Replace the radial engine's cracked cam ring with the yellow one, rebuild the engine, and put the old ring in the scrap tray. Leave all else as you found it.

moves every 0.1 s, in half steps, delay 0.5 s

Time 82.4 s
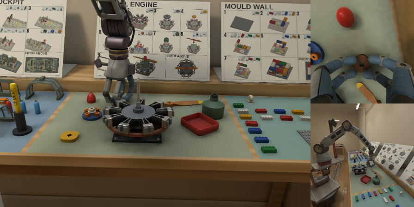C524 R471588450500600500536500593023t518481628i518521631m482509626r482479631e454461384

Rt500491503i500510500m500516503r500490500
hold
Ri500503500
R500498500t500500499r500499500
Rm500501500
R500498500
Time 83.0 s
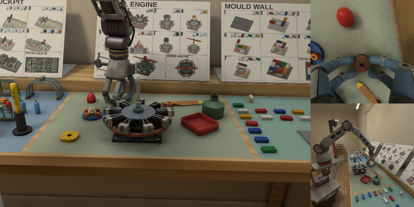C524 R471588450500600500536500593036t518473631i518525630m482523630r482475630e454461384

R500498500
R500494500
R500492500
R500480498500496500500
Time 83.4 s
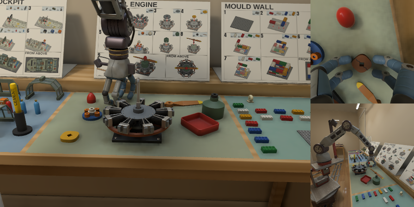C524 R471588450500600500536500593044t518470631i518530630m482530631r482470631e454461384

R500466496500490500500
R493450484500480500500
R486442469500472500500
R476446450500466500500
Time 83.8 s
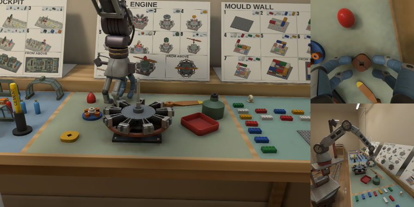C524 R471587450500600500536500593044t518470631i518530630m482530631r482470631e454460383

R471460436500464500500
R467472428498462500500
R466480426498462500500
R466488424500464500500
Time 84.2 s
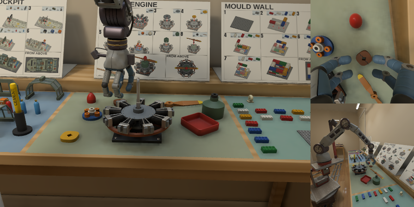C524 R470579448500600500525500597044t518470631i518530630m482530631r482470631e453455380

R466492424500464500500
R464496424498464500500
R464500424498464500500
R466500422498464500500
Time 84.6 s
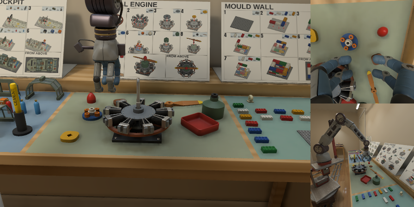C524 R464571434500600500498500600044t518470631i518530630m482530631r482470631e449443369

R466500422500464500500
R466502426500464500500
R469502432498466500500
R476502448498474500500
